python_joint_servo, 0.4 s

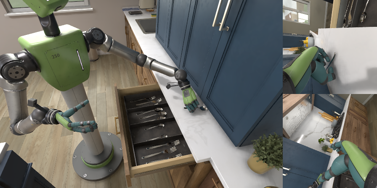R joints -4 21 -5 140 35 -37 96, 462 -112 401, 39 90 17, 92 -38 -11, 96, tips 15 -12 123, 21 106 124, 4 106 125, -13 107 122, -28 104 102. L joints 39 44 -27 71 69 -48 -74, 700 411 169, 54 29 -79, -50 87 -1, 9, tips 17 -30 106, 18 -64 108, 7 -43 74, -10 -40 66, -22 -39 59. Camera 900 -269 866, -51 54 -67, 74 68 -1
right.servo_j([-0.069, 0.370, -0.086, 2.438, 0.609, -0.638, 1.667])
right.gripper.move(0.096)
right.move_thumb(0.015, -0.012, 0.123)
right.move_index(0.021, 0.106, 0.124)
right.move_middle(0.004, 0.106, 0.125)
right.move_ring(-0.013, 0.107, 0.122)
right.move_little(-0.028, 0.104, 0.102)
left.servo_j([0.682, 0.776, -0.479, 1.241, 1.203, -0.833, -1.294])
left.gripper.move(0.009)
left.move_thumb(0.017, -0.030, 0.106)
left.move_index(0.018, -0.064, 0.108)
left.move_middle(0.007, -0.043, 0.074)
left.move_ring(-0.010, -0.040, 0.066)
left.move_little(-0.022, -0.039, 0.059)

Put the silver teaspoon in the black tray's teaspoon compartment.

right.servo_j([-0.068, 0.369, -0.087, 2.437, 0.608, -0.639, 1.667])
left.servo_j([0.680, 0.774, -0.482, 1.232, 1.204, -0.833, -1.304])
left.gripper.move(0.002)
left.move_thumb(0.017, -0.034, 0.106)
left.move_index(0.018, -0.058, 0.108)
left.move_little(-0.021, -0.039, 0.059)
